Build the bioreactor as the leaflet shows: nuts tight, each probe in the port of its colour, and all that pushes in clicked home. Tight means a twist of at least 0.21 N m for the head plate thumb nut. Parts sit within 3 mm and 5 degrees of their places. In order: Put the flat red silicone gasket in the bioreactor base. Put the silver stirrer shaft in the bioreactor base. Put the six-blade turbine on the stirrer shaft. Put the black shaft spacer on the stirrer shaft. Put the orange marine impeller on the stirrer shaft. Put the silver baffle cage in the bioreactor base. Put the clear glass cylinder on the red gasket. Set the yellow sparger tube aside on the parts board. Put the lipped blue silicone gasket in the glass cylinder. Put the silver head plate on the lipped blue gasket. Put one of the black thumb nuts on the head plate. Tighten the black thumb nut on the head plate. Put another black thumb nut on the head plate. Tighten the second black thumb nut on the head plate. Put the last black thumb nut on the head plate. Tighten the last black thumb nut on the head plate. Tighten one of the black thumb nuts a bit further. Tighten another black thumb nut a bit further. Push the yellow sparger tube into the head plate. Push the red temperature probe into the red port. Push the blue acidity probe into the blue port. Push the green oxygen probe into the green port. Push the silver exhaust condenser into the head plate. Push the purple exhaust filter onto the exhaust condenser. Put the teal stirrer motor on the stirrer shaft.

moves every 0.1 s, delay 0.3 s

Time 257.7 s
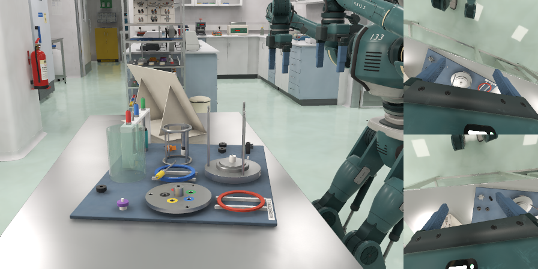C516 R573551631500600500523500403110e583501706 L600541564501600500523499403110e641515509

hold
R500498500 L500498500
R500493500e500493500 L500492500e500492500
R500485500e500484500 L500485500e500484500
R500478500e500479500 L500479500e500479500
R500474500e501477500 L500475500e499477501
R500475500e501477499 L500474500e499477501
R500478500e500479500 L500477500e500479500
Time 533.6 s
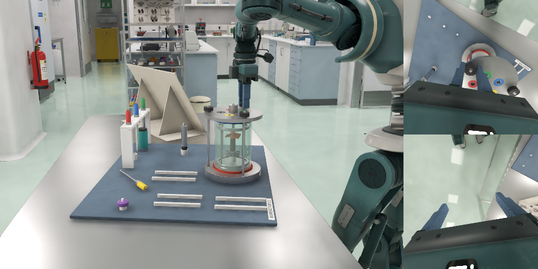C516 R619530656500600500415500448110e694479669 L537569566500600501520501402026e538493494

L500500500500509500500
L500500500500507500500
L500500500500507500500
L500500500500507500500
L500499500500507500500
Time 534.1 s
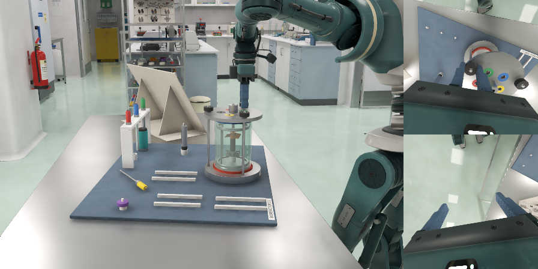C516 R619530656500600500415500448110e694479669 L537569566500600501500501400026e538493494

L500499500500507500500
L500499500500508501500
L500499500500508501500
L500500500500507500500
L500500500500498500500
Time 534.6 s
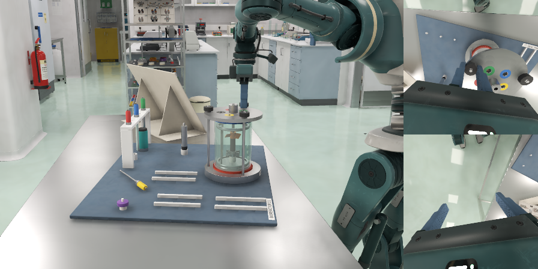C516 R619530656500600500415500448110e694479669 L537569566500600501487501401026e538493494

hold
hold
hold
hold
L500500500500504500500
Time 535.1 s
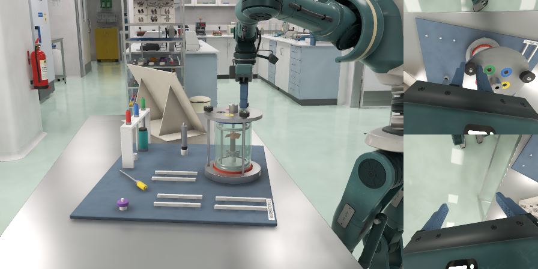C516 R619530656500600500415500448110e694479669 L537569566500600501485501401026e537493494

L500500500500509500500
L500500500500512500500
L500500500500512500500
L500500500500508500500
L500500500500504500500
hold
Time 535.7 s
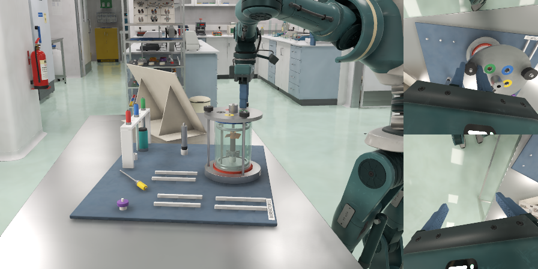C516 R619530656500600500415500448110e694479669 L537569566500600501474501403026e538493494

hold
L500500500500502500515
hold
hold
L500500500500500500500
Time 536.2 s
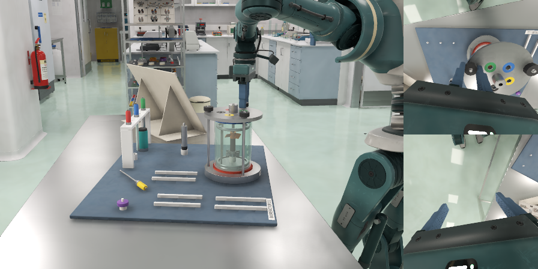C516 R619530656500600500415500448110e694479669 L537569566500600501470501405027e538493494

L500496500
L500488500
L500479498
L500474494500499500500
L499477484
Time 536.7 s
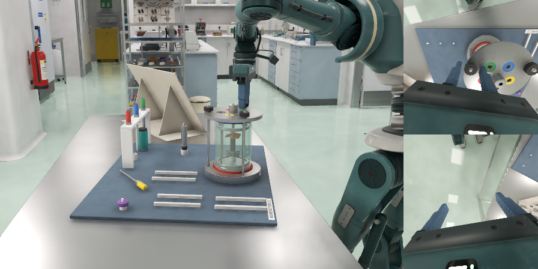C516 R619530656500600500415500448110e694479669 L537568566500600501469501405041e538492493

L498484470500498500500
L497492458
L497497451500498499500e550477473
L497501450499498499500e548485476
L497505454499498500500e542490481
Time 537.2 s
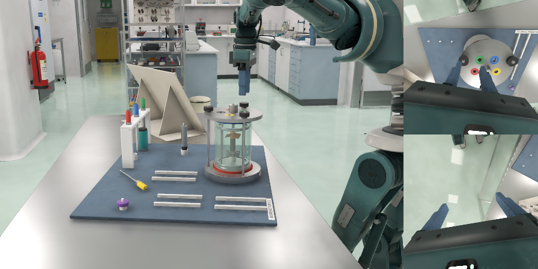C516 R619530656500600500415500448110e694479669 L536557557499600501471501404041e553480484

L497513465
L498522479500499500500
L499525491
L500522498499499500500
L500514500
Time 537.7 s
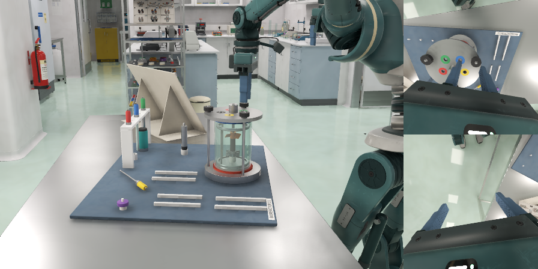C516 R620530656500600500415500448110e694479669 L534561534499600501474501404041e570475476

L500506500
hold
hold
hold
hold
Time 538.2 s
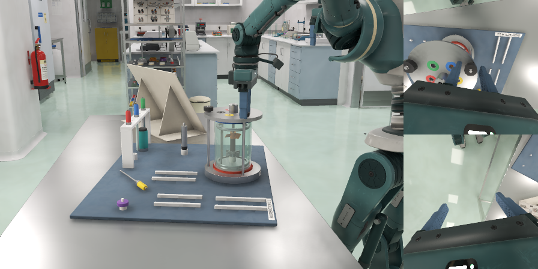C516 R619530656500600500415500448110e694479669 L534569533499600501475501403041e567476477

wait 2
L499500500500500500460
L498500500
hold
L499500500500501500500
L499500500500505500500
L499500500500510500500
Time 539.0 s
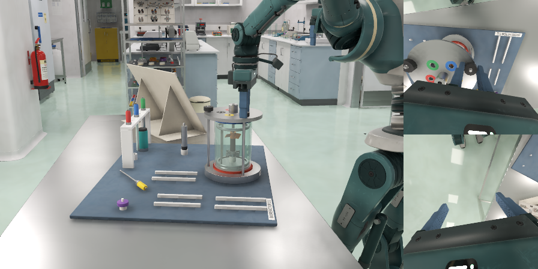C516 R619530656500600500415500448110e694479669 L534569533500600501475501403027e566476477

L500500500500512500500
L500500500500512500500
L500500500500508500500
hold
hold
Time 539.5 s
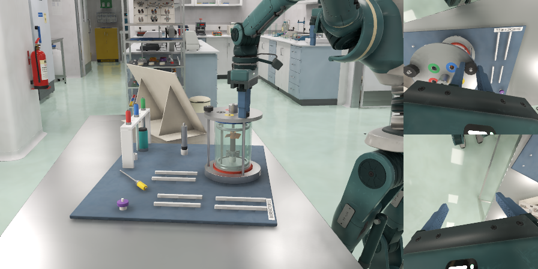C516 R619530656500600500415500448110e694479669 L533569533500600501461501408027e566477477

L500500499500500500515
L500500499500500500510
hold
hold
L500500501500499500500
